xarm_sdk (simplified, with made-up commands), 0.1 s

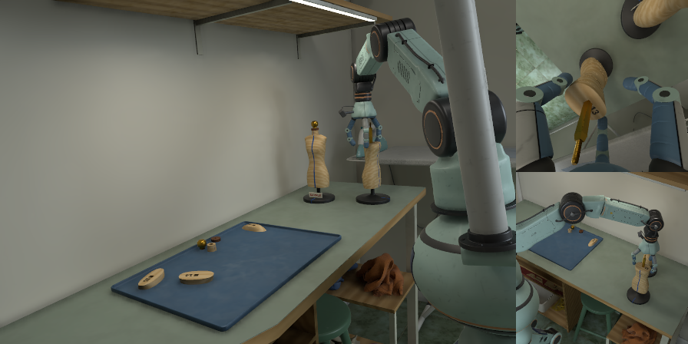R 374 -517 218, 0 1 -100, 45 -89 -1, 86, tips 0 -56 147, 37 22 146, -47 28 147. Base. Camera -167 889 419, 58 -79 -19, -81 -58 -9
arm.set_servo_cartesian([374.0, -517.0, 218.1, -179.6, -0.2, 26.6])
arm.set_gripper_position(517)
arm.move_thumb(0.0, -56.0, 146.8)
arm.move_index(37.4, 21.8, 146.2)
arm.move_middle(-46.5, 28.2, 147.0)
base.move(0.0, 0.0, 0.0)

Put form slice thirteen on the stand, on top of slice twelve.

arm.set_servo_cartesian([373.9, -517.1, 218.2, -179.6, -0.2, 26.6])
arm.set_gripper_position(632)
arm.move_thumb(0.0, -60.9, 146.8)
arm.move_index(51.8, 29.3, 147.1)
arm.move_middle(-52.4, 30.4, 147.0)
base.move(0.0, 0.1, 0.0)
